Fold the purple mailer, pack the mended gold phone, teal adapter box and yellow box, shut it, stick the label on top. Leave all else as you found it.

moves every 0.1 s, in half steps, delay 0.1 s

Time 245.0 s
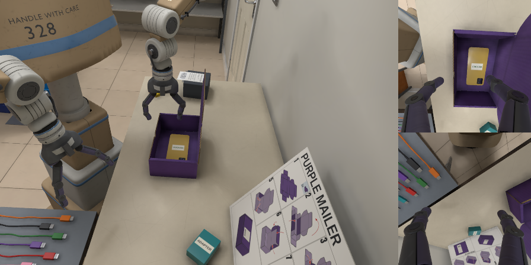C541 R437645363536593491557486581126t500426646i500574647e387555329 L479642431501600499600499506083t500550646i500451647e501548472

B508480573
B509479576
B510478580
B509478580
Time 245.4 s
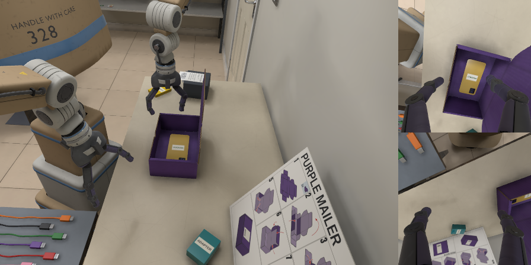C541 R454645366537593498539486591126t500426646i500574647e410555322 L480642441501600499596499527083t500550646i500451647e494548485

B509479579
B508480574
B508481567
B506484558
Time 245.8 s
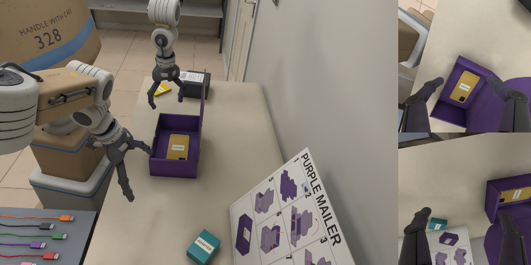C541 R470645373536593506518486597126t500426646i500574647e437555321 L480642451501600499588499548083t500550646i500451647e482548498

B505487547
B504490535
B502493522
B501497510
